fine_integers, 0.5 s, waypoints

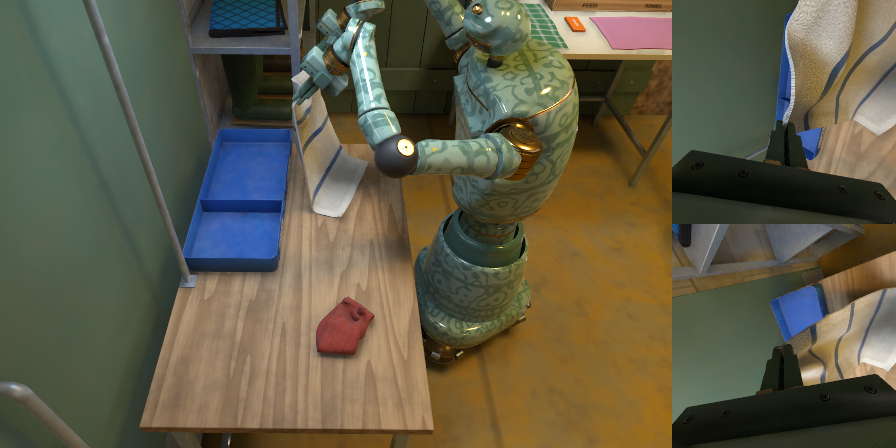R 584 -109 1145, 67 -2 -75, -74 12 -66, 3. L 616 97 1145, 68 -1 -74, -73 12 -67, 3. Base. Camera 525 1145 1796, 0 -69 -72, -100 0 1
58371,-10883,114528,-16679,19003,-6538,288,61617,9744,114453,-16637,18867,-6608,267,0,0,0

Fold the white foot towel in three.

62381,-11325,123835,-16753,16721,-8203,101,63047,10439,124341,-16695,16674,-8306,0,2,-2,-1
